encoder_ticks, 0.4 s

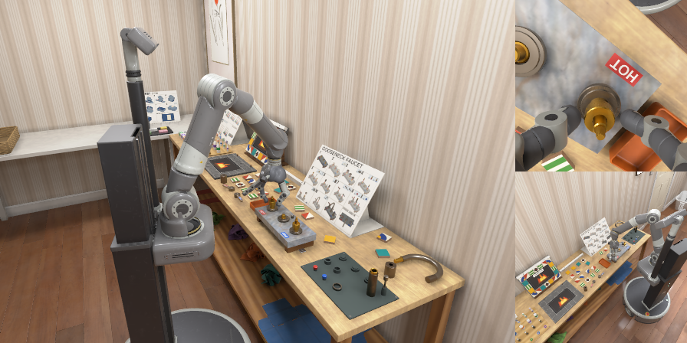R joints -9 18 27 118 -22 55 -115, 433 254 106, -4 3 -100, -77 63 5, 38, tips 0 -32 175, 30 124 157, 0 29 178, -30 125 157. Torso joints 622. Base. Camera 159 -1099 822, 14 91 -39, 99 -16 -1
1950,2253,2359,3389,1794,2675,736,38,0,-32,175,30,124,157,0,29,178,-30,125,157,622,0,0,2048

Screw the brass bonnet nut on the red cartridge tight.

1948,2252,2356,3390,1796,2672,748,31,0,-28,175,30,124,158,0,25,178,-30,124,157,622,0,0,2048
